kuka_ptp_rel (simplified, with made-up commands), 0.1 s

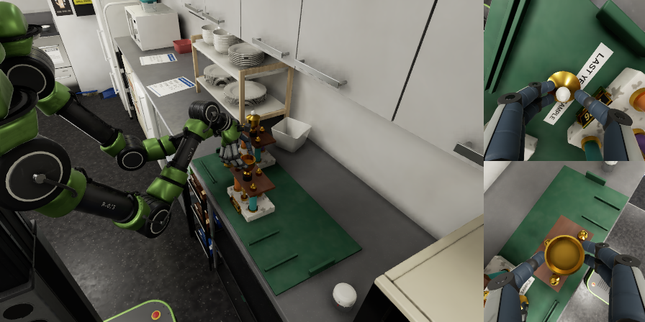R joints -33 26 100 -20 -82 159, 626 4 1229, 30 -41 -86, -80 -61 1, 54, tips 0 -36 146, 12 35 147, -12 35 147. L joints -1 24 78 -19 -66 -149, 675 248 1045, 0 -1 -100, 89 46 0, 30, tips 0 24 145, 12 -23 146, -12 -22 146. Torso joints 827. Base. Camera 241 -701 1856, 36 70 -62, 89 -46 -1

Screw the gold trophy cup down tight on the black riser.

R: PTP_REL {A1 3.45, A2 -1.05, A3 1.63, A4 11.88, A5 -2.13, A6 -12.03}
R: GRIP(58.8)
L: PTP_REL {A1 0.02, A2 0.09, A3 -0.18, A4 0.01, A5 0.07, A6 0.01}
L: GRIP(30.3)
